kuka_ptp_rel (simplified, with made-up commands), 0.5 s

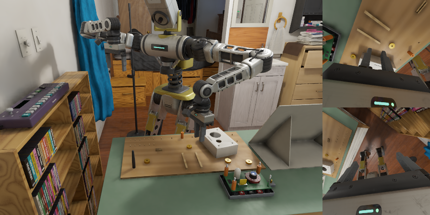R joints 110 41 -85 123 -67 96 -96, 320 -118 327, 0 0 -100, 0 -100 0, 110. L joints 56 87 -76 117 -101 73 5, 327 394 105, 1 1 -100, -44 -90 -1, 27. Torso joints 420. Base. Camera 1013 748 569, -71 -58 -40, -63 78 0

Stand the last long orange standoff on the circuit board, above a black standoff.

L: PTP_REL {A1 -2.47, A2 -8.00, A3 -7.03, A4 19.15, A5 -14.86, A6 2.77, A7 31.18}
L: GRIP(30.3)
